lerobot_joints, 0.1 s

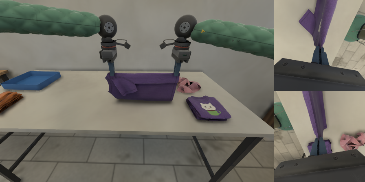R joints 111 52 -91 113 -72 99 -25, 677 -229 216, 0 0 -100, 100 -5 0, 3. L joints 126 37 -110 109 117 -84 -28, 693 102 216, 0 0 -100, -100 5 0, 3. Torso joints 460. Base. Camera 151 -5 441, 85 -3 -53, -4 -100 0
{"right_j1.pos": 110.8, "right_j2.pos": 52.2, "right_j3.pos": -90.6, "right_j4.pos": 113.3, "right_j5.pos": -72.3, "right_j6.pos": 99.0, "right_j7.pos": -24.8, "right_grip.pos": 3, "left_j1.pos": 125.8, "left_j2.pos": 37.3, "left_j3.pos": -110.0, "left_j4.pos": 109.2, "left_j5.pos": 116.6, "left_j6.pos": -83.9, "left_j7.pos": -27.5, "left_grip.pos": 3, "t1.pos": 460.5, "forward.pos": 0.0, "left.pos": 0.0, "turn_left.pos": 0.0}

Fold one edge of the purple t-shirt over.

{"right_j1.pos": 112.8, "right_j2.pos": 52.5, "right_j3.pos": -89.5, "right_j4.pos": 114.2, "right_j5.pos": -69.8, "right_j6.pos": 100.8, "right_j7.pos": -23.6, "right_grip.pos": 1, "left_j1.pos": 127.8, "left_j2.pos": 37.9, "left_j3.pos": -108.9, "left_j4.pos": 110.1, "left_j5.pos": 118.7, "left_j6.pos": -85.7, "left_j7.pos": -26.9, "left_grip.pos": 0, "t1.pos": 461.3, "forward.pos": -0.1, "left.pos": -0.2, "turn_left.pos": 0.0}
